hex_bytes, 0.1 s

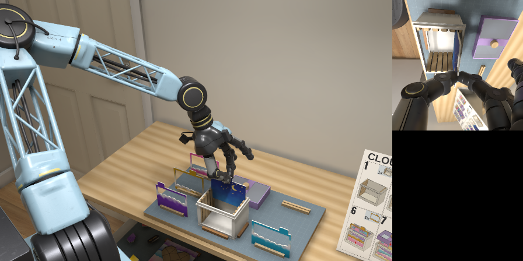R 57 781 1013, 36 93 -8, 49 -11 86, 0, tips 0 -11 175, 30 95 176, 0 8 177, -30 95 176. Base. Camera 1767, -2 53 85, 100 4 0

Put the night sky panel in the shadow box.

8337F687C7FC7F2801FFF800800800800800800800800800800800800800800800
